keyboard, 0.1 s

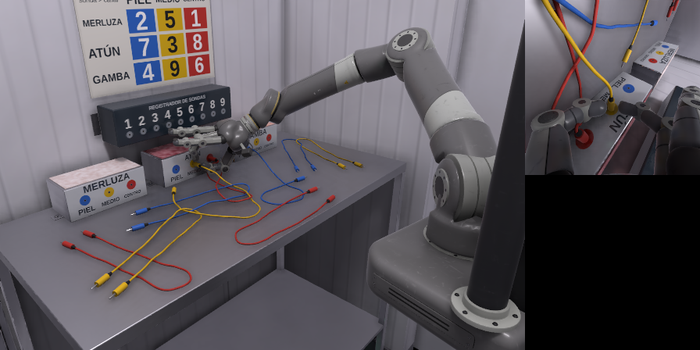R -197 426 1114, -81 55 -19, -44 -80 -41, 17, tips 0 -21 158, 30 118 163, 0 19 160, -30 116 164. Base. Camera 475, -1 39 92, 100 2 0

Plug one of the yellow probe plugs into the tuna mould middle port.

> d12 r2 s8 z6 ring 0 1 -1
